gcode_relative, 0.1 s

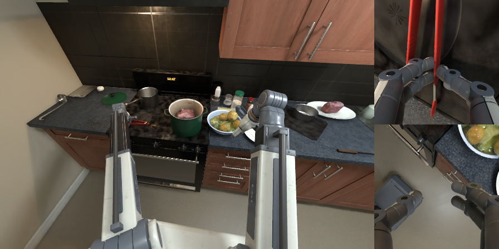R 527 -161 256, 27 20 -94, 73 -68 7, 39, tips 0 -29 145, 12 28 146, -12 28 146. L 739 571 26, 39 23 -89, -90 -12 -42, 0, tips 0 7 145, 12 -8 146, -12 -9 146. Camera 44 13 740, 72 10 -69, 14 -99 0

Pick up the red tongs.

T1 G91 G1 X0.0 Y0.0 Z0.0 A0.0 B0.0 C0.0 S39.8
T2 G91 G1 X0.1 Y-0.3 Z12.6 A-0.5 B-0.4 C0.0 S0.0
